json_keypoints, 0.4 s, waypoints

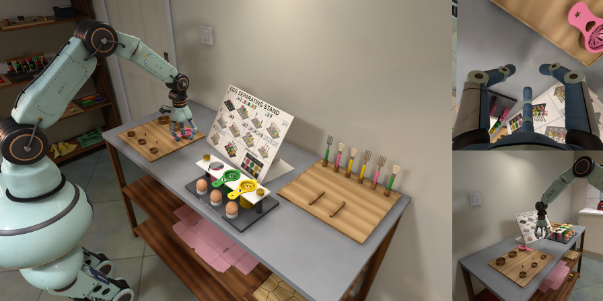R 552 -9 927, 0 -1 -100, 100 -3 0, 47, tips 0 -31 146, 27 15 147, -28 16 147. Base. Camera -95 -953 1596, 58 60 -55, 71 -70 -2
{"arm": {"points": [552.4, -8.5, 1047.0, 518.7, -8.2, 927.1, 585.7, -10.2, 927.0], "thumb": [0.0, -31.4, 146.4], "index": [27.2, 15.4, 146.6], "middle": [-27.6, 16.0, 146.6]}, "base": [0.0, 0.0, 0.000]}

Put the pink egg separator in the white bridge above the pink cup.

{"arm": {"points": [588.6, 114.7, 1010.4, 555.6, 115.3, 890.3, 622.7, 113.9, 890.5], "thumb": [0.0, -31.1, 146.3], "index": [27.8, 15.4, 146.6], "middle": [-27.7, 16.1, 146.6]}, "base": [0.1, -0.2, 0.000]}
